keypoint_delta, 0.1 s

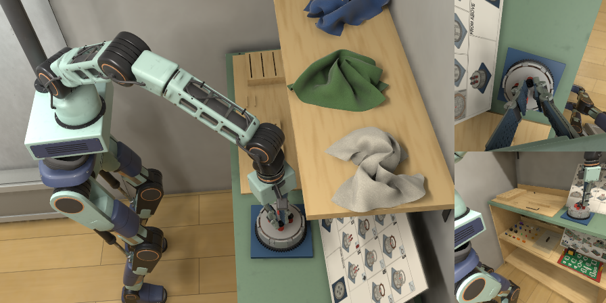R 23 1146 709, 8 100 -5, -87 5 -49, 15. Base. Camera 2109, -7 77 63, 100 9 0

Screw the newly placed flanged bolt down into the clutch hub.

R499500500496501508508499492 B500500500
